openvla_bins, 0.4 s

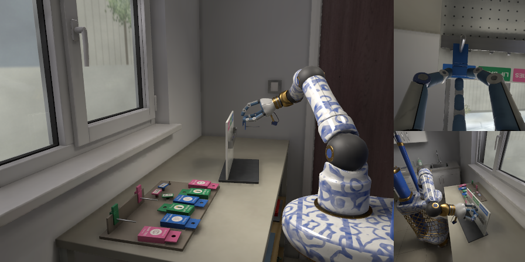R 232 -73 1544, -89 37 28, -37 -21 -91, 20, tips 0 -22 147, 19 12 147, -9 5 147. Base. Camera 1351, -2 -98 -21

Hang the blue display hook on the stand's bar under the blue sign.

104 137 135 125 127 129 9 128 128 128 128 128 128 128 128 128 128 128 128
